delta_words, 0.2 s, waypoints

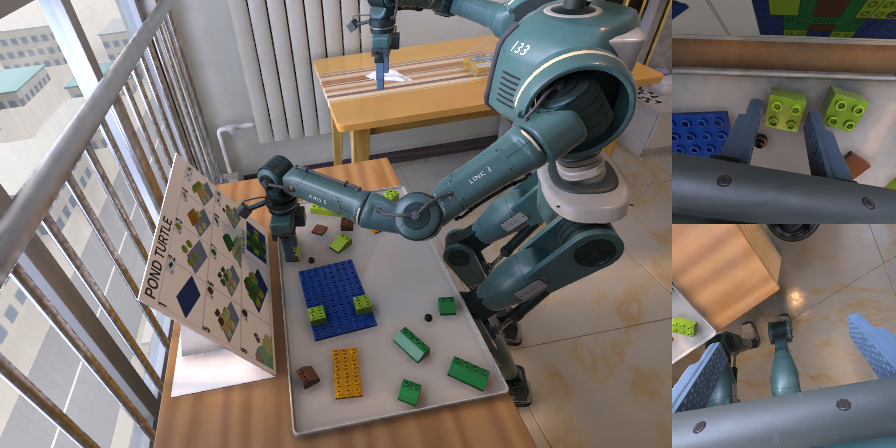R 96 445 1167, 0 100 0, 20 0 98, 110. L -161 665 717, 0 100 0, 3 0 100, 38. Base. Camera 700, -5 64 77, 100 8 0

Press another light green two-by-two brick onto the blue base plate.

R right 0 L down 9 away 1 tipaway 0 B500500500
